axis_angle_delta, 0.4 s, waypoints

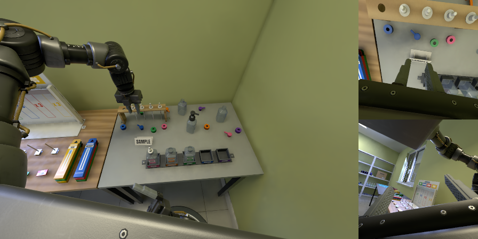R 155 172 264, 14 85 50, 78 -41 47, 110. L 564 316 209, -1 0 -100, 10 -99 0, 32. Base. Head 9 51. Camera 126 12 721, 63 10 -77, 15 -99 0

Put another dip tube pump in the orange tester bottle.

right position: 0.0 0.0 0.0
left position: 9.2 6.6 -2.8; rotation: 0.01 -1.00 0.06 0.5
base: 0.0 0.0 0.0
